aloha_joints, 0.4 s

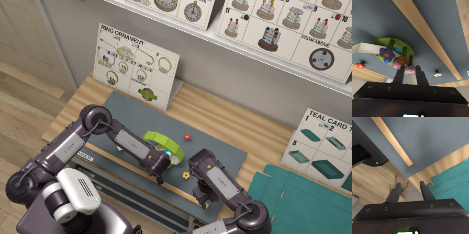R joints 110 46 -126 113 -80 5 -87, 396 -279 927, -13 -22 -97, 87 -50 0, 50. L joints 101 -11 -131 89 -72 -9 -128, 483 40 866, 39 36 -85, -67 74 0, 29. Torso joints 758. Base. Camera -43 -370 2398, 43 23 -87, 46 -89 -1
[1.755, -0.189, -2.291, 1.552, -1.257, -0.156, -2.232, 0.26, 1.915, 0.804, -2.200, 1.974, -1.394, 0.084, -1.526, 0.46, 0.758, 0.000, 0.000, 0.000]

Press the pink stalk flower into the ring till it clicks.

[1.807, -0.043, -2.324, 1.720, -1.080, -0.348, -2.562, 0.00, 1.917, 0.805, -2.199, 1.975, -1.395, 0.085, -1.526, 0.46, 0.757, 0.000, 0.000, 0.000]
